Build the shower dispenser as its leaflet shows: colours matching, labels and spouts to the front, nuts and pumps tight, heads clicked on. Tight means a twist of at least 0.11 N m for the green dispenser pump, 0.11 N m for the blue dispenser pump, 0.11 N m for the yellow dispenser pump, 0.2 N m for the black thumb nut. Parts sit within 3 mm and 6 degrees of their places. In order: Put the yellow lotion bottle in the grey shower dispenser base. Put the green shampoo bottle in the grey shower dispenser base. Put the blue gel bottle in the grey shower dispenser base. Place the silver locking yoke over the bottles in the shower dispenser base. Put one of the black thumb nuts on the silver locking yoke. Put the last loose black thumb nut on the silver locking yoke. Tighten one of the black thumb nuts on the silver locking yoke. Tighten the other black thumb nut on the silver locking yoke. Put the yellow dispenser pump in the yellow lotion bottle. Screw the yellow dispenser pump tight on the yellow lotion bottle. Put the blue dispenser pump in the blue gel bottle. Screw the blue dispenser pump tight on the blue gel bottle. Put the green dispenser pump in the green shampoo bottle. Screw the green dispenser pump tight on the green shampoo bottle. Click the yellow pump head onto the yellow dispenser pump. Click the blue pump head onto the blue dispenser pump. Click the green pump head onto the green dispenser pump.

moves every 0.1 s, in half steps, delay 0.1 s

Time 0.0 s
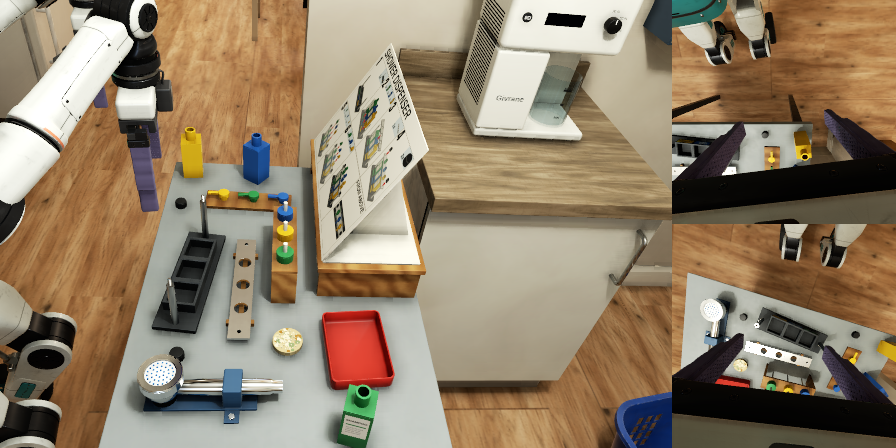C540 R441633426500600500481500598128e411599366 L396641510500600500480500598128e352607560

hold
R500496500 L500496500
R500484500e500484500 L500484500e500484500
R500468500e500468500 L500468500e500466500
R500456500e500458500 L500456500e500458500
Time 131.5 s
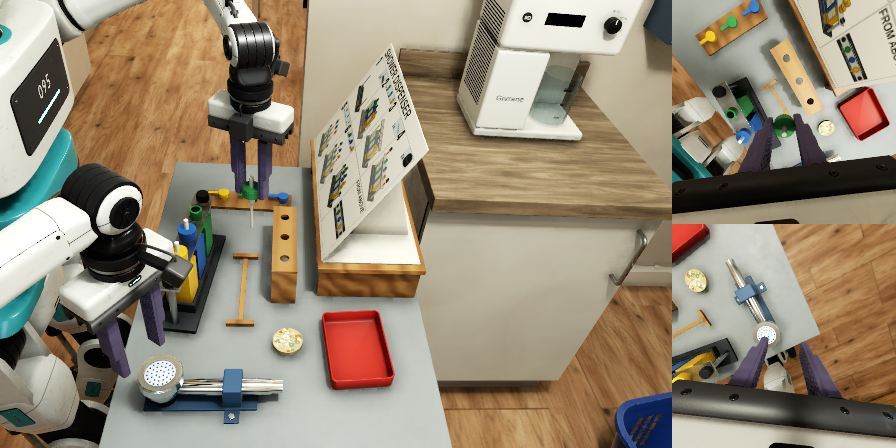C540 R450657360500600500447500415051e403598301 L477646442501600500599499487032e441569509

L456484516499388502500e472456516
L455484518499388502500e468454515
L453482519499390502500e461452516
L448482521499392502500e456450516
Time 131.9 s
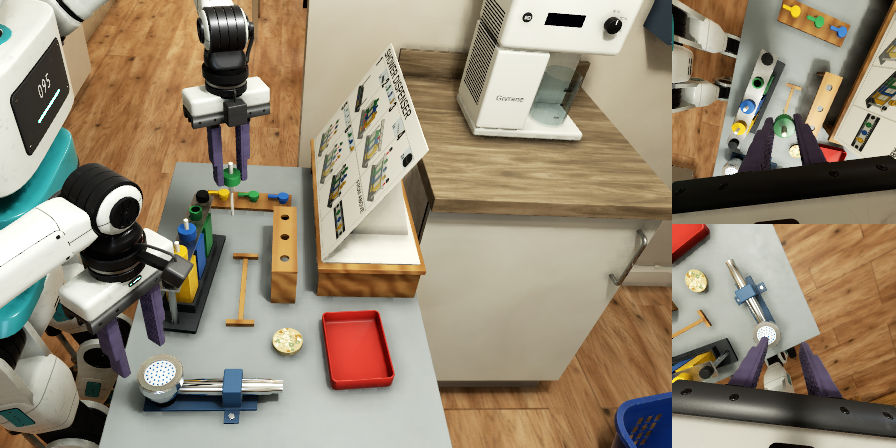C540 R450657360500600500447500415051e403598301 L467643446501600500575499566032e434558513

L437490526499396502500e451450519
L434502529499406502500e450454516
L452528521501430503500
L474552511501456503500
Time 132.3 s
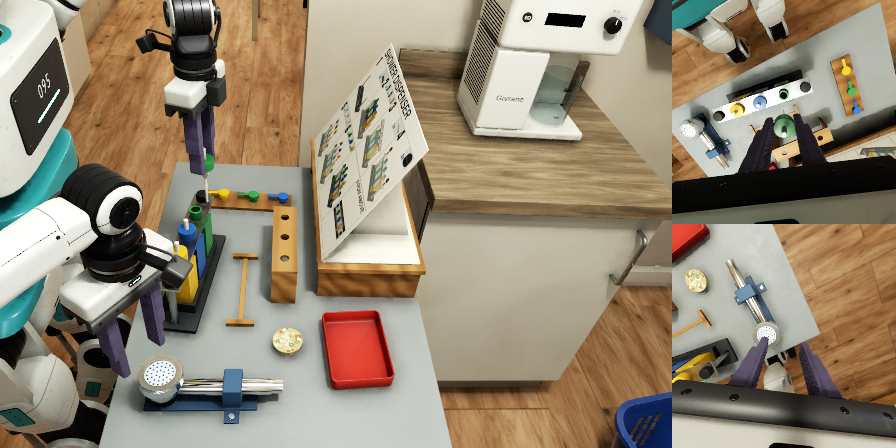C540 R449657360500600500447500415051e403598301 L454642451501600499510500599032e424549515

L490566502499478502500
L497568501
L500562500
L500554500e517512479
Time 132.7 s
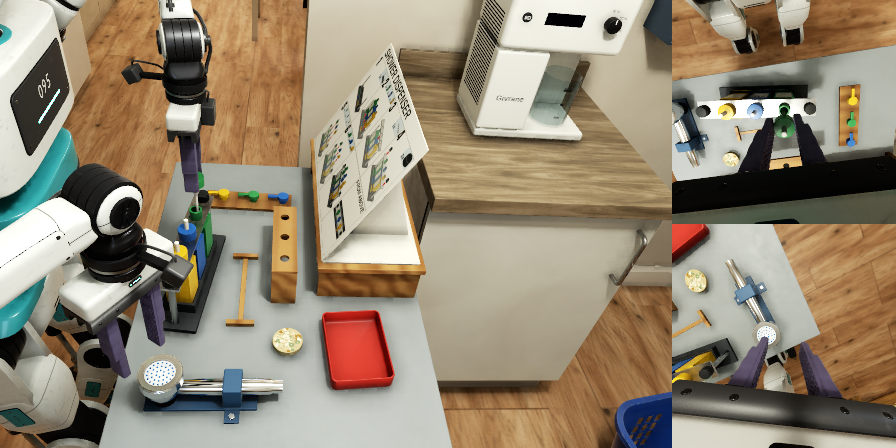C540 R450657360500600500447500415051e403598301 L451656452500600500495500600032e429553513

L500532500e507502483
Le500500496
hold
hold
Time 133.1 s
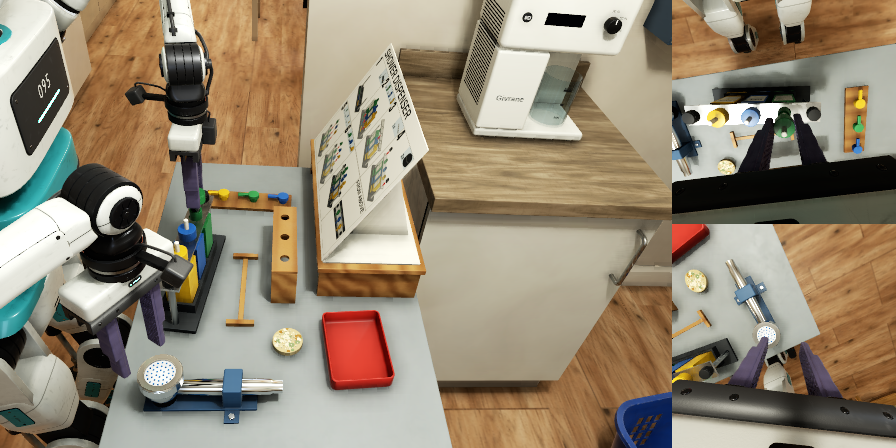C540 R449657360500600500447500415051e403598301 L452662452500600499496501600032e430553511

L497508501493500495500
L496518500487500490500
L497520503483500489500
L499518502484500491500
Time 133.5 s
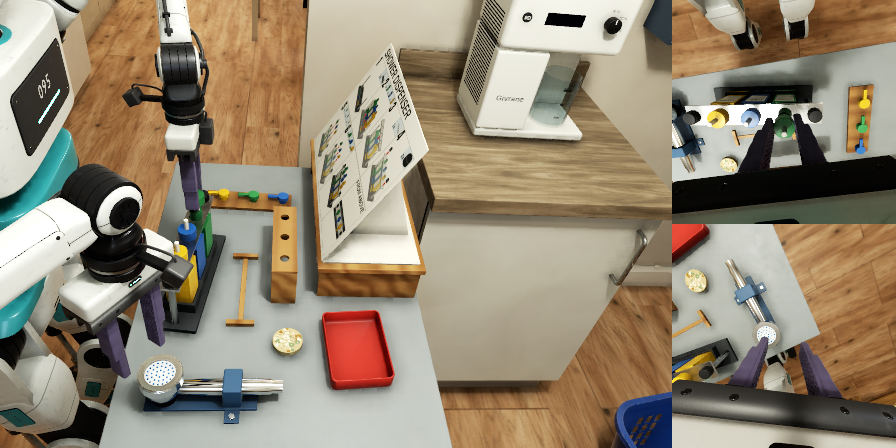C540 R450657360500600500447500415051e403598301 L451665452505600493496507600032e428552514

L500516500490500494500
L500514500496492498500
L501508498497452507500e506500492
L502506496493410512500e501494483
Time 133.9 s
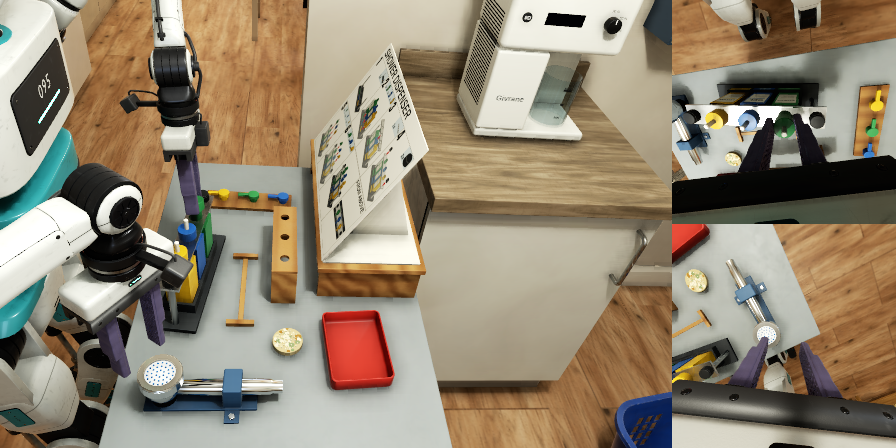C540 R449657360501600500447500415051e403598301 L451668452508599487480514597032e428553515

L505506493494390515500
L505504493496386516500
L506506496502386516500e488474436
L504504500508394516500
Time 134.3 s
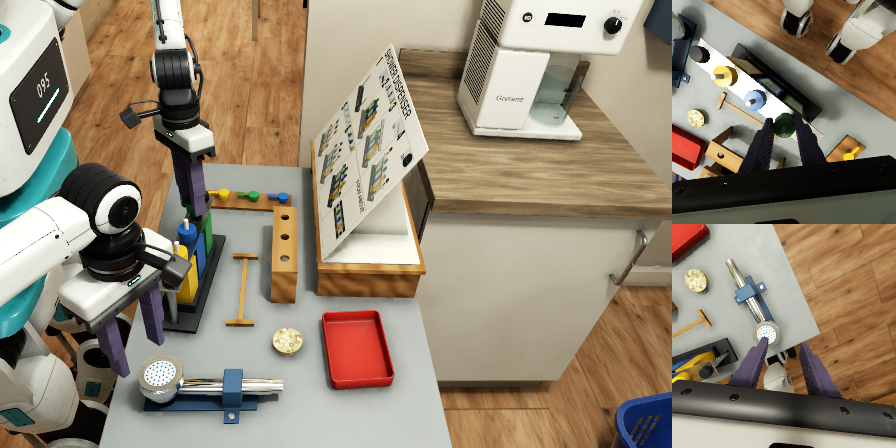C540 R450657360500600500447500415051e403598301 L451669451506599491413509548032e426548505

L503502499512436512500
L499504502514480508500
L499508502
L500508500502500501500
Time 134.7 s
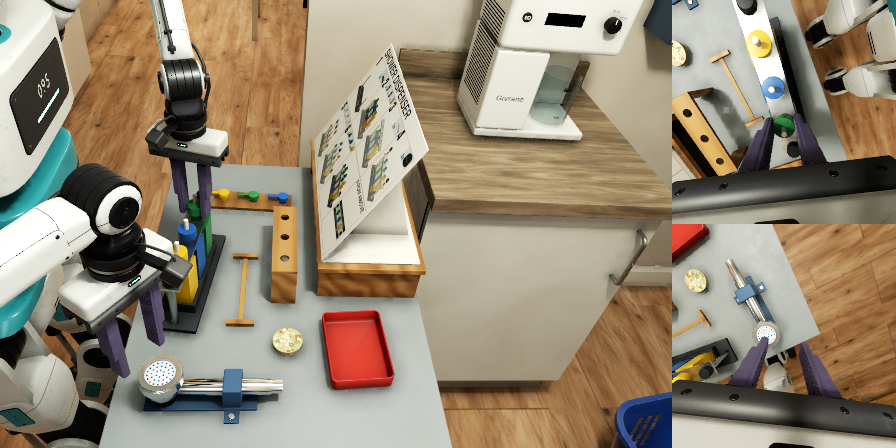C540 R450657360500600500447500415051e403598301 L451670451501600501402500522032e427548498

hold
hold
hold
L500502500500548500500e522526535
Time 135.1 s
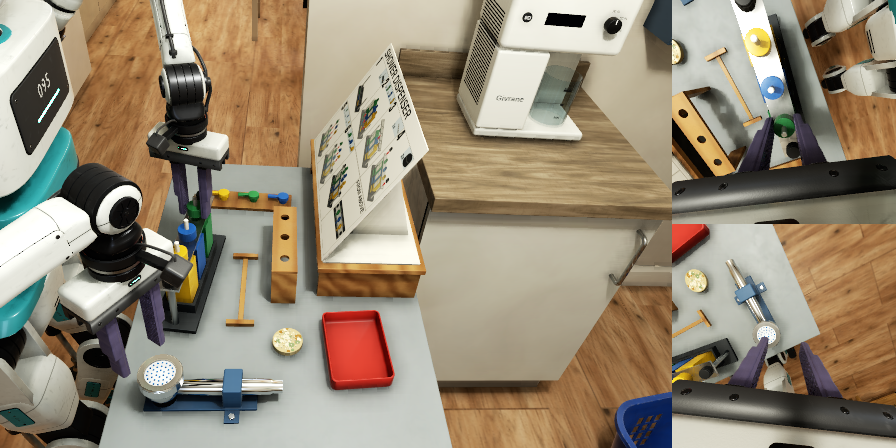C540 R450657360500600500447500415051e403598301 L451670451500600501402500521032e427549497

L500502500499594502500
L499502502499606502500e528538547
L499502502499608502500
L500502500500610500500e519532532
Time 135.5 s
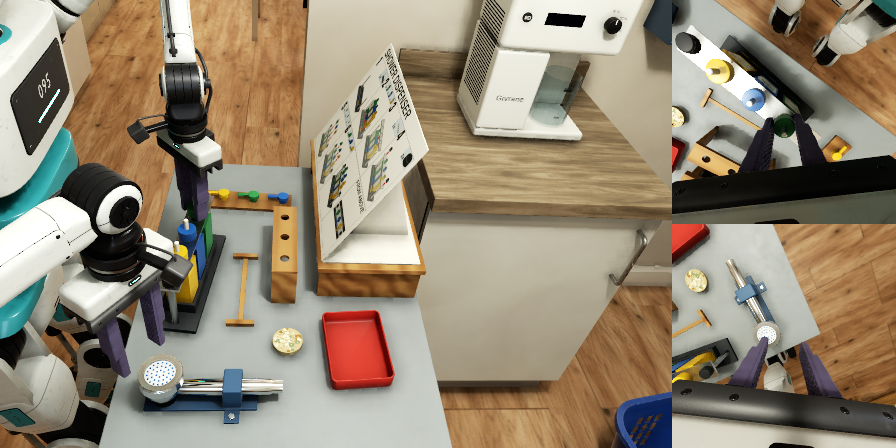C540 R449657360500600500447500415051e403598301 L451670452500600501445500583032e434557508

L501502503500608500500
L502502501499608502500e517532527
L502502501499608502500
L502502501500608500500e514530519
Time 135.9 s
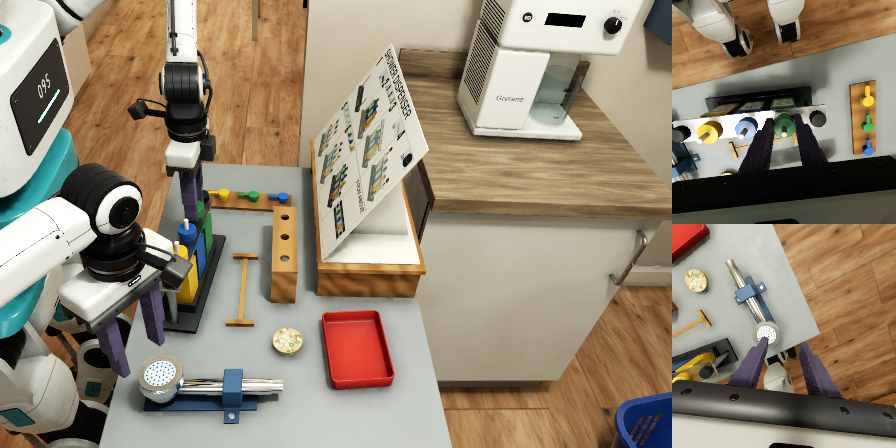C540 R449657360501600500447500415051e403598301 L451670452500600500524500597032e437564514

L502502501500608500500
L502502501500608500500e511528515
L502502501500608500500
L503502499500610500500e509522510
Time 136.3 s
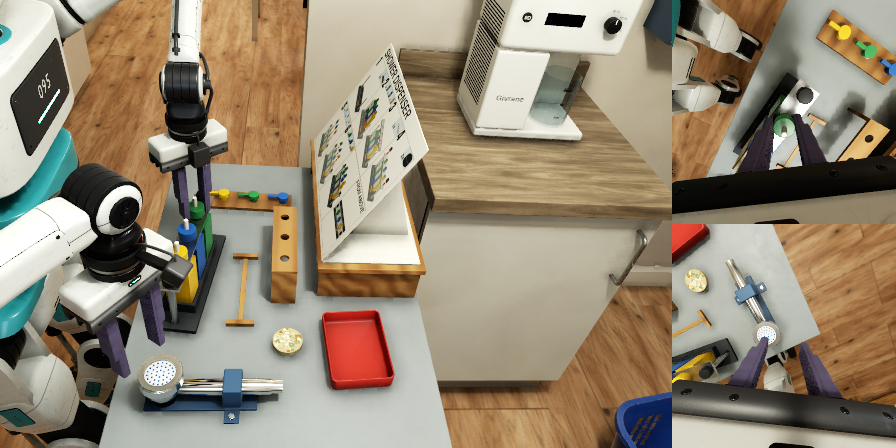C540 R449657360500600500447500415051e403598301 L451670452500600500593500537032e439570519

L503502499500610500500
L503502499500608500500
L503502499500608500500e508524506
L503502499500608500500
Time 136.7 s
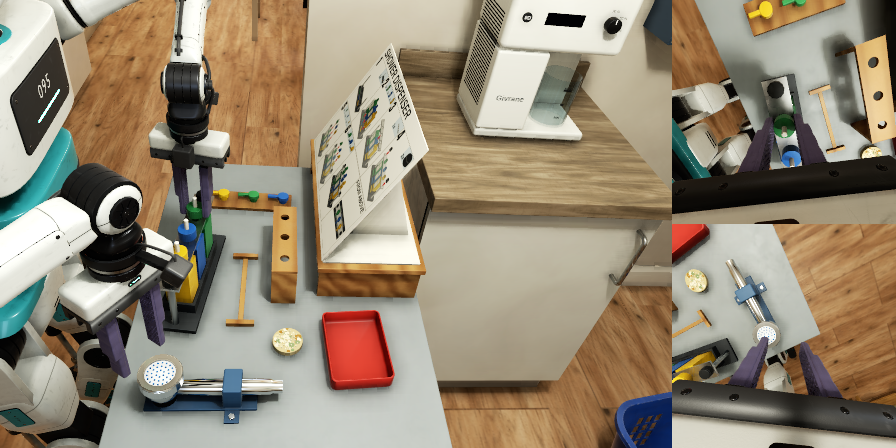C540 R450657361500600500447500415051e403598301 L451670452500600500594500466032e441576521

L503502499500608500500e505516504
L503502499500608500500
L501502498500608500500
L501502498500608500500e506516502
